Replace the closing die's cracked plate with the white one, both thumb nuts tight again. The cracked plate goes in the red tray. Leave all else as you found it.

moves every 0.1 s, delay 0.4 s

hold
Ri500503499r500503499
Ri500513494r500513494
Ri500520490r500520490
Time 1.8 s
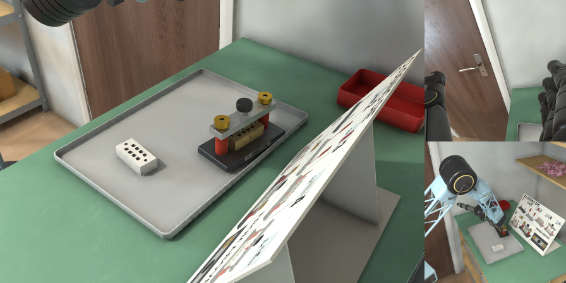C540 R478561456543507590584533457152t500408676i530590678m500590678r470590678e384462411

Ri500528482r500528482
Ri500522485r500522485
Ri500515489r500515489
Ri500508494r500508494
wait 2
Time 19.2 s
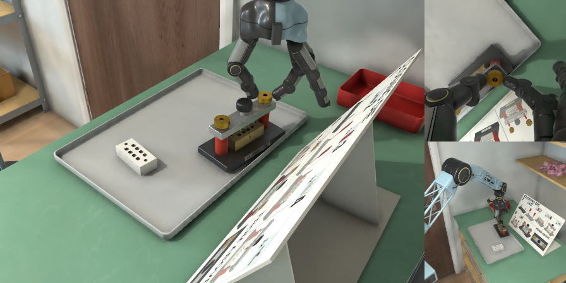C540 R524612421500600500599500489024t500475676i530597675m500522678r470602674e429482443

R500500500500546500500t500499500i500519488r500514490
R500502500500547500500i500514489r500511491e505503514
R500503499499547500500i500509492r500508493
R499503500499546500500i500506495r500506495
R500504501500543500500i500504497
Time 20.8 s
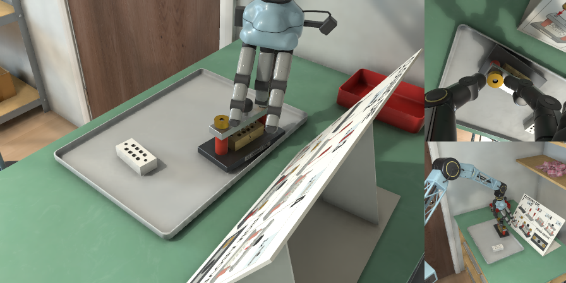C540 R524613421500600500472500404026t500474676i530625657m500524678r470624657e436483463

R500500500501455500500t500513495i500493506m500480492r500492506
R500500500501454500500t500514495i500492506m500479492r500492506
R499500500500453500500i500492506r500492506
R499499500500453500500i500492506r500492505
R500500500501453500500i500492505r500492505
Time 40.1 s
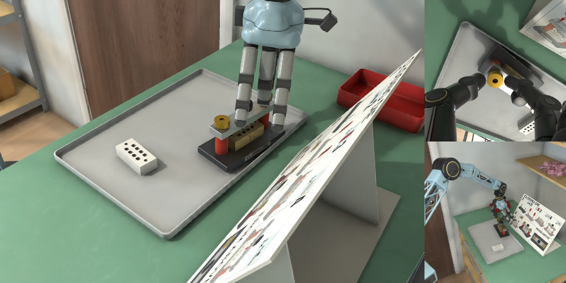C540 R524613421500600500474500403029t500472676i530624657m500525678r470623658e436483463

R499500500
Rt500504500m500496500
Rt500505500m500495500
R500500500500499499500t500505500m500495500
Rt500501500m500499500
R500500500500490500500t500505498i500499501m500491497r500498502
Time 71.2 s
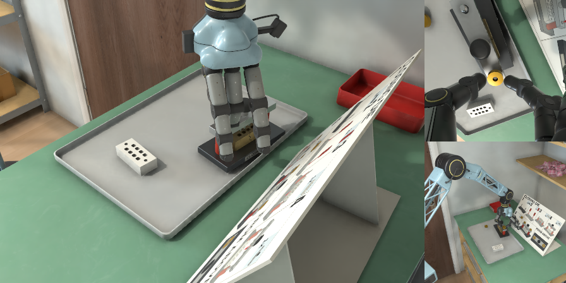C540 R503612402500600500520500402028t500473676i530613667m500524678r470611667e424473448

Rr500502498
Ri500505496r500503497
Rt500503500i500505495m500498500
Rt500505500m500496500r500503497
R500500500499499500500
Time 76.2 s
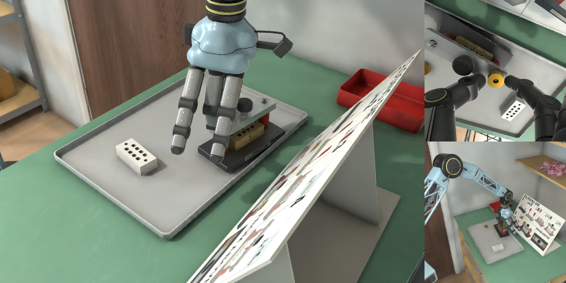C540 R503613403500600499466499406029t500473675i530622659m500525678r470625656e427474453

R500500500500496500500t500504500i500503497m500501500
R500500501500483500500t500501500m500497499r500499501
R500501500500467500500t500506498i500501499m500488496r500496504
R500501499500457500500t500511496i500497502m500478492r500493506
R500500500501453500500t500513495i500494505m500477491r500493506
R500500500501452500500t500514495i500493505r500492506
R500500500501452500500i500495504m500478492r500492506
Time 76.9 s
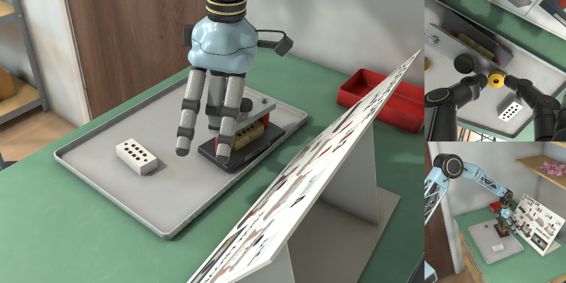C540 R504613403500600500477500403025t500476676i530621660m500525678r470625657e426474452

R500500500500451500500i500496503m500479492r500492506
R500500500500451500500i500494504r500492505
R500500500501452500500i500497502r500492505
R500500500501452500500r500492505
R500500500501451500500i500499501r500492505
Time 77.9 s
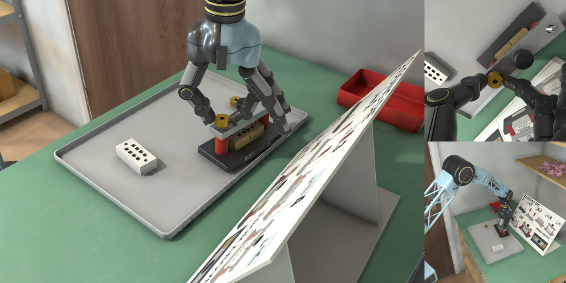C540 R503613403500600500600500500022t500476675i530608670m500521678r470603673e416474430

Rt500508497m500488496
R501500500500504500500t500501500i500501500m500499500
R501497500500518500500t500499500m500501500
R500495500500534500500
R500496500500543500500t500499500m500501500
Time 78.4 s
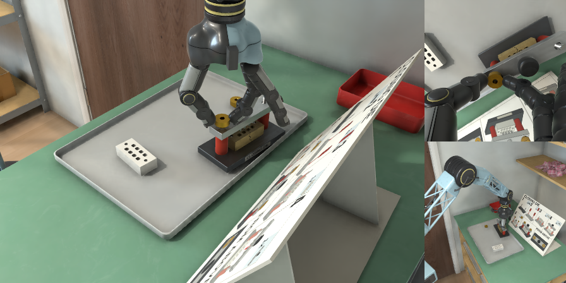C540 R503613402500600500598500517022t500476675i530607671m500521678r470600675e415474429

R500497500500547500500i500499501m500502500
R500498500500549500500t500498500i500508495r500511493
R500499500499549500500t500498500i500512491m500502500r500514491
R500500500499548500500i500512490r500515490
R500501500499548500500m500501500r500514489
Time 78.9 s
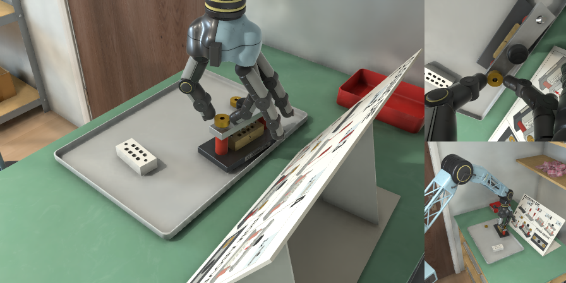C540 R504612403500600500594500465025t500475676i530608670m500523678r470600675e417473434

R499501500500549500500t500499500i500509492r500512491
R500502500500549500500i500508493r500509493
R500504500499548500500r500505496
R500504500499539500500i500507494
R500502501500520500500
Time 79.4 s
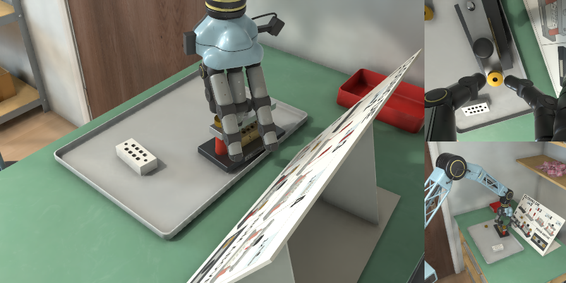C540 R504612402500600500528500404029t500473676i530616665m500525678r470617663e422473445

Rr500501499
hold
R500500500i500502498
Rt500503500m500497500
R500500499499499500500t500505500m500495500
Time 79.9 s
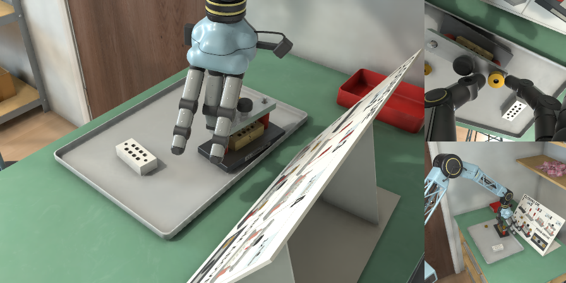C540 R504613403500600500465500406029t500472676i530622659m500525678r470623658e427475454

hold
R500499500500499500500t500505500m500495500
R500500500500491500500t500502499m500495498r500501499
R500500500500475500500t500507497i500499500m500487495r500498501
R500501500501462500500t500512495i500495504m500480492r500494505
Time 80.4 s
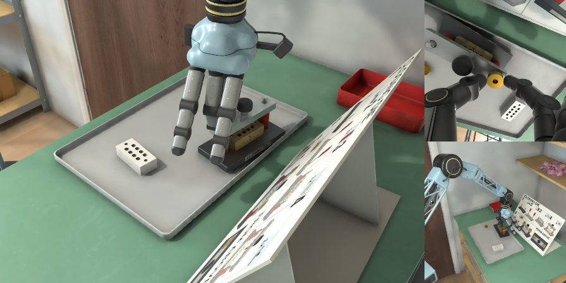C540 R504613402500600500466500406025t500475676i530622659m500523678r470623658e427475454

R500500500501455500500t500513495i500492506m500478491r500492506e490497477
R500500500500452500500t500513495i500493505r500493505
R500500500500452500500i500496503r500495504
R500500500501452500500i500499501
R500500500501451500500r500501500
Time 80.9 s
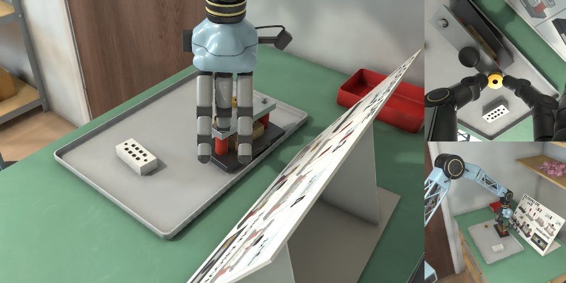C540 R504614402500600500508500400020t500477675i530616664m500521677r470617664e425474450

R500500500501451500500
R500500500500452501500
R500500500500452501500
R500500500501453500500
R500500500501468500500
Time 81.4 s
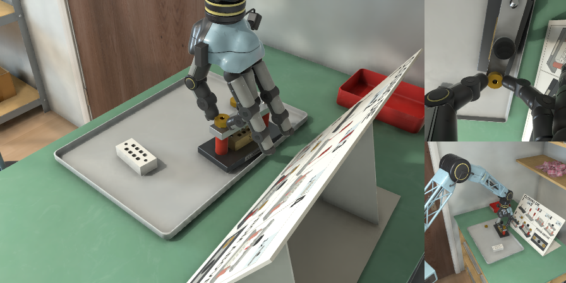C540 R504613402501600500584499446020t500477675i530609670m500520677r470609669e420473438

R500500500500487500500i500499501
hold
hold
Rt500508498m500487496r500500499
R500499500500504500500t500501500i500502499m500498500
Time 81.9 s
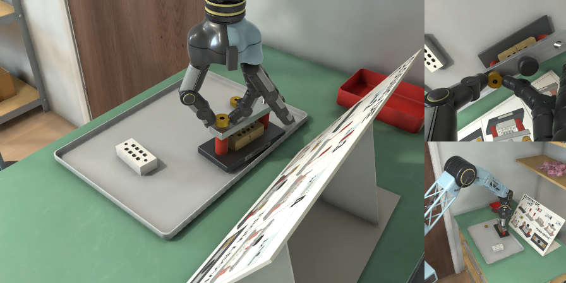C540 R503613402500600500598500517020t500477675i530609670m500520677r470608671e416474429

R500497500500519500500t500499500m500501500r500501500
R500495500500534500500
R500495500500543500500t500499499m500500499
R500497500500547500500m500500499
R500498500500549500500t500498500m500501500r500500501
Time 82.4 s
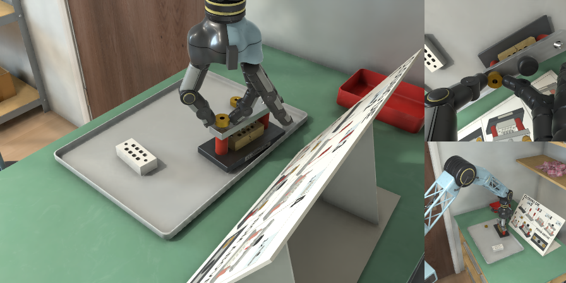C540 R503613402500600500599500512022t500476676i530607671m500521678r470604673e416474429

R500499500499549500500t500499500m500501500
R500499500499549500500t500499500i500507495m500502500r500507495
R500501500499548500500t500499500i500509493m500502500r500512491e507501517
R500502500499548500500r500510492
R500503500500548499500t500499501i500508494m500502501
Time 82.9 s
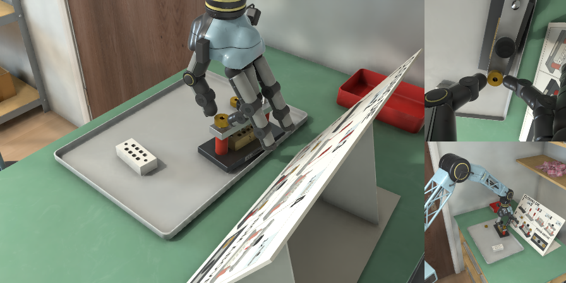C540 R503611402500600500575500433025t500474675i530608670m500523677r470608670e419472438

R500504500500548499500i500509493r500507494
R499504499499539500500i500507494r500508493
R500502500499520500500t500499500i500504496r500507494
R500500501500505500500i500502498
Ri500504496
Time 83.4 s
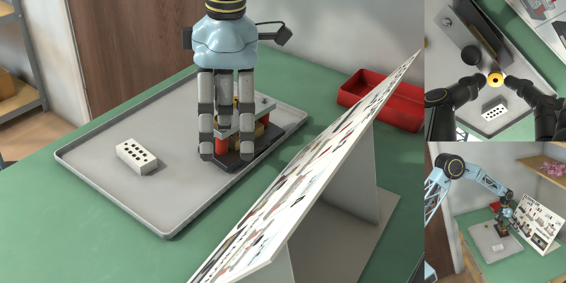C540 R504612402501600500492500400029t500473676i530618662m500525678r470616664e424473448

Ri500503497
Rt500503500i500504497m500496500
Rt500505500m500494500
R500500499500499500500
Rt500505500m500499500
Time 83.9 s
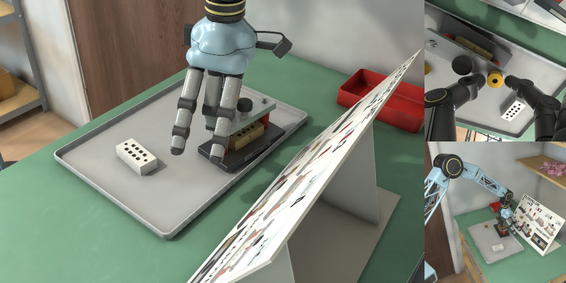C540 R503613402500600500466500406030t500472676i530621660m500526678r470624657e426474453

R500500500500491500500t500504498i500499500m500492497r500499501
R500500500500475500500t500509497i500494505m500484494r500494505
R500501499500462500500t500513495i500493506m500475490r500493506
R500500500500455500500i500492506m500477491r500492506
R500500500500452500500t500514495i500492506r500492506
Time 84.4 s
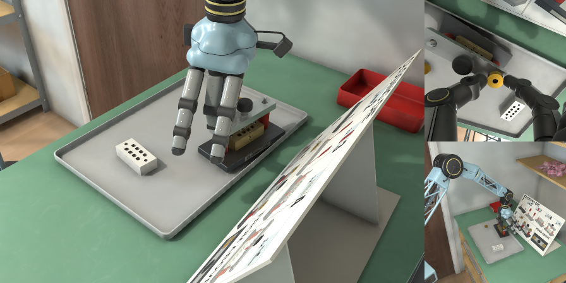C540 R503613402500600500468500405025t500475676i530624657m500523679r470624657e426474452

R500500500501451501500i500492506r500492506
R500500500501451501500i500492505r500492505
R500500500501452500500t500514495i500492505r500492505
R500500500501452500500i500492505r500492505
R500500500501452500500i500492505r500492505
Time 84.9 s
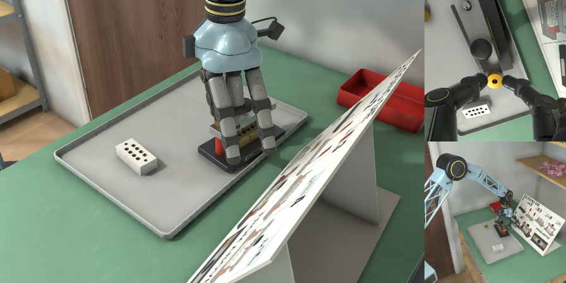C540 R503613402500600499543499410021t500476676i530614665m500521678r470614665e423473445

R500500500500452500500i500492505r500492505
R500500500500453500500i500493504r500492504
R500500500501468500500
R500500500501487500500
Rr500497501
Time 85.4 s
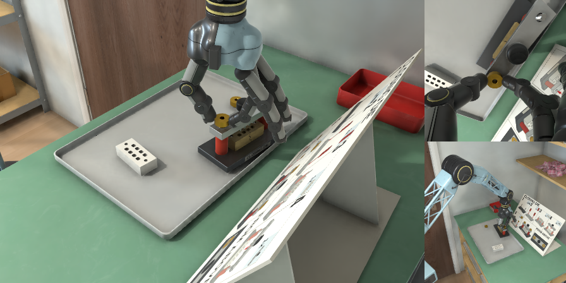C540 R504613402500600500598500480021t500476676i530602673m500520678r470603672e418473434

hold
hold
hold
Rt500509497m500487495
R500499500500504500500t500501500m500498500
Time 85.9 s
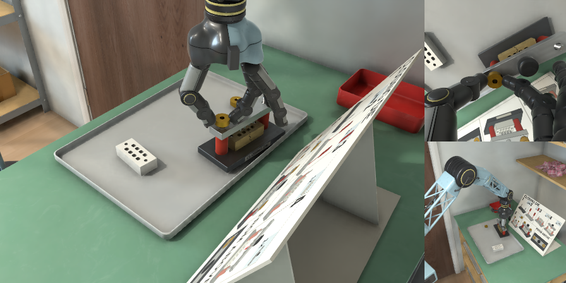C540 R504613402500600500598500518021t500476676i530597676m500520678r470595676e415474428

R500497500500519500500t500499500m500501500
R500495500499534500500
R500495500499543500500t500499500m500501500
R500497500500547500500t500499500m500501500
R500499500500549500500t500497500m500502500
R500499500499549500500t500498500
R500499500499548500500i500510494m500502500r500512494
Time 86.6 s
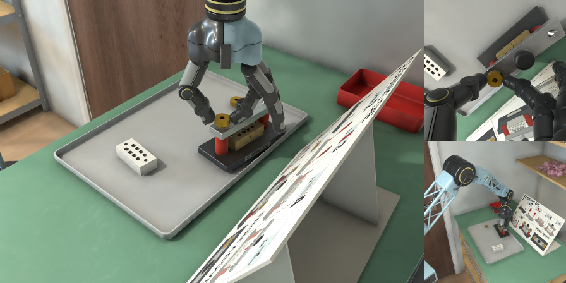C540 R504612402500600500600500491024t500475676i530597676m500522678r470594676e416473432

R500501500500548500500i500516490m500502500r500520489
R500502500500549500500i500520487r500520489
R500503500499549500500i500516489r500518488e508503517
R500504500499548500500i500512491r500512491
R499504499499539500500i500508494r500508493
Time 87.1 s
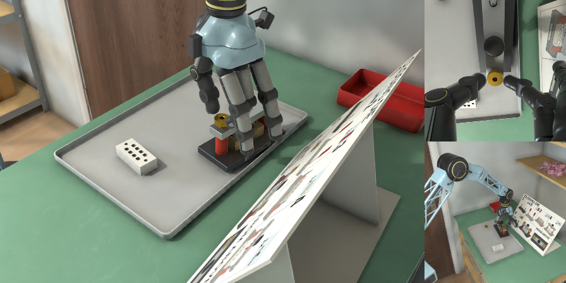C540 R504611402500600500554500416028t500473676i530598675m500524678r470596676e421472443

R500502500500520500500i500505496
hold
Ri500501499r500504497
hold
Rr500503497
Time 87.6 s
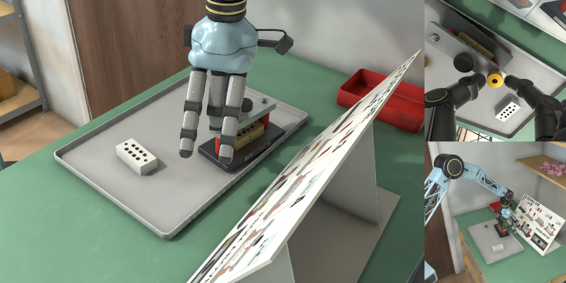C540 R503613402500600500470500405029t500473676i530622659m500525678r470622659e426474452

hold
hold
hold
Rt500503500m500497500
Rt500505500m500495500
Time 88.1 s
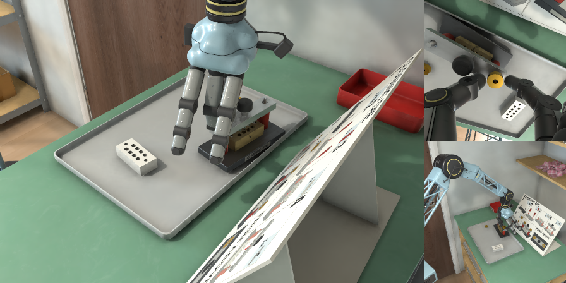C540 R504613402500600500466500406029t500473676i530624657m500525678r470624657e426475452

R500499500499499500500m500495500
Rt500499500m500499500
R500500499500499500500t500505498i500498502m500492497r500498502
R500500499500496500500t500510496i500494505m500483493r500493506
R500500500500482500500t500515494i500493506m500478491
R500499500500467500500i500493506r500492506
R500499500501457500500t500515495i500492506r500492506
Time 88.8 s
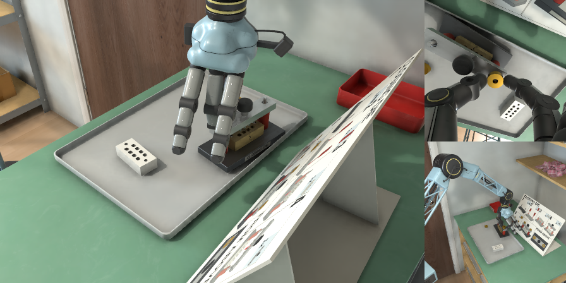C540 R504613402500600499467499406025t500474676i530625657m500523679r470625657e426474453

R499499500501453500500i500492506r500492506
R499499500501451500500i500492506r500492505
R500499500501451500500t500514495i500492505r500492505
R500500499500452500500r500492505
R500500499500452500500i500497502r500492505
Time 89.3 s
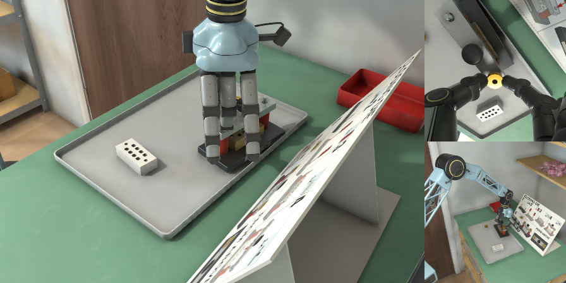C540 R504613402500600500519500402021t500476675i530615665m500520677r470614665e424474447

R500499500501451500500i500495502r500492505
R500500500501451501500
R500500500500452501500
R500500500500461500500i500495503
R500498499501480500500i500493503
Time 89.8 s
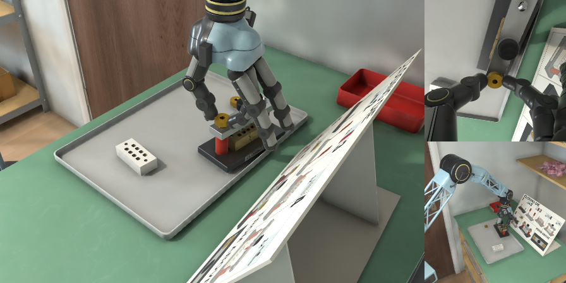C540 R504613402500600499590499456021t500476675i530606671m500520677r470603673e419473437

R500496499
R500496500500500500500
R500496500
hold
hold
